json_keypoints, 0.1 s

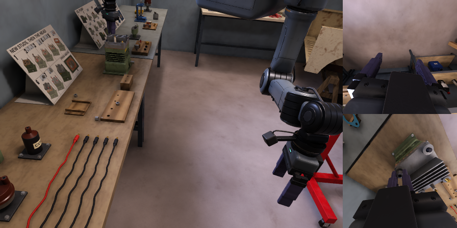R 10 -807 218, 0 0 -100, -16 99 0, 16. L 361 441 193, 13 -4 -99, 87 48 9, 94. Base. Camera 881 488 673, -63 -54 -57, -69 72 8
{"right": {"points": [9.6, -807.9, 338.2, 12.8, -825.3, 218.1, 6.9, -789.5, 218.2]}, "left": {"points": [346.3, 445.8, 311.5, 411.1, 468.5, 197.8, 311.6, 413.9, 187.3]}, "base": [0.0, 0.0, 0.000]}

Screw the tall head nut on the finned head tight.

{"right": {"points": [9.1, -808.7, 338.2, 8.9, -818.4, 218.1, 9.8, -798.1, 218.2]}, "left": {"points": [346.2, 445.5, 311.3, 410.9, 468.2, 197.6, 311.4, 413.6, 187.1]}, "base": [-0.1, -0.1, 0.000]}
